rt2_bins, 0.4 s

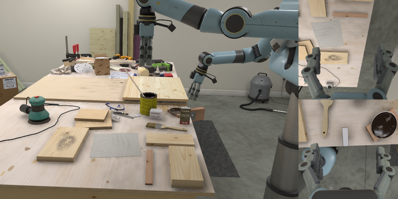R 377 -458 169, 29 0 -96, 0 -100 0, 104. L 629 -4 452, 0 0 -100, 0 100 0, 104. Camera 605 1017 660, 1 -94 -33, -100 -2 3

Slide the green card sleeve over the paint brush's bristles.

0 130 134 114 127 121 128 0 128 128 128 128 128 128 0
